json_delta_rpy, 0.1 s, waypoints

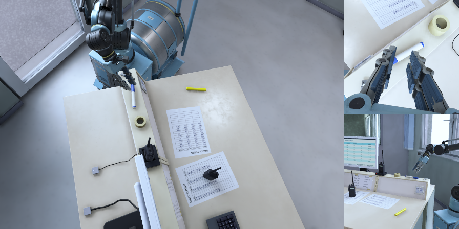R 551 308 964, 4 60 -80, 100 -5 1, 29. Camera 1008 709 1983, -40 -12 -91, -53 84 12

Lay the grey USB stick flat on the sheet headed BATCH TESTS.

{"arm": {"position": {"x": -18.0, "y": -23.3, "z": -1.3}, "rotation": {"roll": -1.1, "pitch": 0.2, "yaw": 4.5}}}
